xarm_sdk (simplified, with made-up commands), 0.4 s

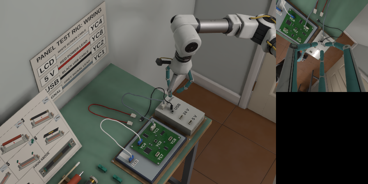R 519 -220 178, 11 0 -99, -1 -100 0, 30, tips 0 -25 199, 17 10 200, -17 10 199. Base. Camera 172 761 1437, 29 -56 -78, -89 -46 0
arm.set_servo_cartesian([518.8, -220.4, 178.4, -179.8, -6.0, -0.8])
arm.set_gripper_position(146)
arm.move_thumb(0.0, -24.5, 199.2)
arm.move_index(17.4, 9.5, 199.8)
arm.move_middle(-17.4, 9.9, 199.4)
base.move(0.0, 0.0, 0.0)

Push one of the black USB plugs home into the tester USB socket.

arm.set_servo_cartesian([523.3, -223.6, 170.6, -179.3, -5.7, 19.5])
arm.set_gripper_position(149)
arm.move_thumb(0.0, -24.4, 199.2)
arm.move_index(17.5, 9.5, 199.7)
arm.move_middle(-17.4, 10.0, 199.3)
